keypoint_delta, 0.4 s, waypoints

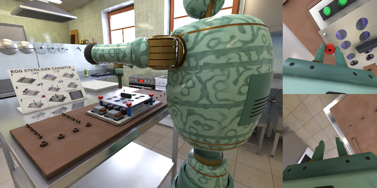R 308 159 1186, 0 100 0, -84 0 -53, 34. L -148 191 928, 0 100 -1, 19 -1 -98, 28. Base. Camera 323, -1 26 97, 100 3 0

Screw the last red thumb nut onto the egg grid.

R501500500499501500499500500 L522502525497501530503499474 B500500500
